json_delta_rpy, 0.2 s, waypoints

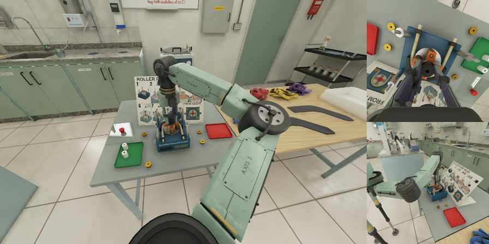R 716 -35 930, 0 0 -100, -33 95 0, 27. Base. Camera 239 -15 1312, 75 -13 -65, -18 -98 0

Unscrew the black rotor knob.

{"arm": {"position": {"x": 1.0, "y": -1.2, "z": 0.0}, "rotation": {"roll": 0.0, "pitch": 0.0, "yaw": 30.4}, "grip": 0.16}, "base": {"forward": 0.0, "left": -0.1, "turn_left": 0.0}}
